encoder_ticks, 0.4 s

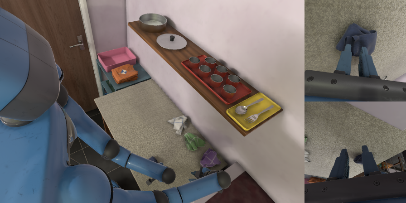R joints 13 30 66 26 -109 -133, 573 -233 136, -13 45 -88, -82 -54 -16, 29. L joints -49 29 54 -22 -103 41, 433 -68 61, 7 49 -87, 11 86 50, 20. Torso joints 765. Base. Camera 136 -359 1147, 39 54 -75, 85 -52 7
2193,2391,2801,2342,812,540,29,1486,2377,2663,1792,877,2514,20,765,0,0,2048

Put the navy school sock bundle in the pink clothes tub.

2193,2391,2802,2342,812,540,29,1480,2383,2688,1794,848,2508,23,765,0,0,2048
